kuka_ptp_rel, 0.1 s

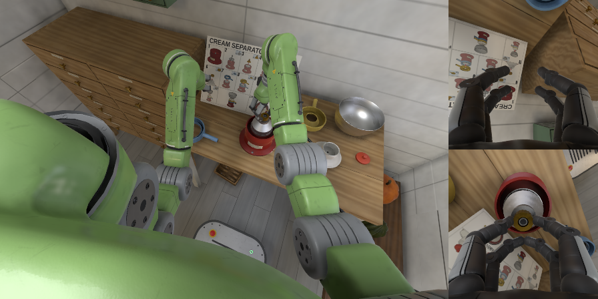R joints -29 40 30 44 116 152 -3, 583 77 177, -1 0 -100, -85 53 0, 25, tips 18 -20 147, 18 21 146, -18 7 142, -18 -5 142. L joints 15 -11 56 89 34 -116 -45, 575 355 223, 59 25 -77, -39 92 0, 43, tips 18 29 146, 18 -29 146, -18 -29 147, -18 29 146. Torso joints 663. Base. Camera 94 28 731, 44 19 -88, 40 -92 0

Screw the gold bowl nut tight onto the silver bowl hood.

R: PTP_REL {A1 0.32, A2 0.27, A3 -1.43, A4 1.54, A5 -0.49, A6 0.49, A7 11.94}
R: GRIP(9.6)
R: SET_thumb({thumb_x -0.4, thumb_y -1.3, thumb_z 0.1})
R: SET_index({index_x 0.0, index_y 1.8, index_z 1.1})
R: SET_middle({middle_x 0.0, middle_y 1.1, middle_z 0.1})
R: SET_ring({ring_x 0.0, ring_y -1.9, ring_z 0.3})
L: PTP_REL {A1 0.01, A2 0.13, A3 -0.47, A4 0.33, A5 -0.01, A6 0.03, A7 -0.02}
L: GRIP(42.4)
SET_torso({t1 1.0})
